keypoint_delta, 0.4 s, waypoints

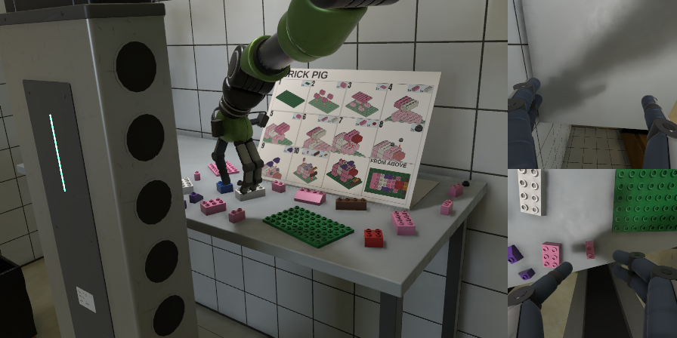R -52 312 882, 1 100 -1, 66 -1 -75, 52, tips 0 -35 146, 12 34 146, -12 34 146. L -366 197 1485, 0 100 0, -62 0 -79, 126, tips 0 75 145, 12 -74 147, -12 -74 147. Base. Camera 1138, -2 31 95, 100 6 0

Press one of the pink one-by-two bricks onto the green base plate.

R499524500506501493492501509t500505500i500495501m500495501 L500500500500500500500500500 B499499500
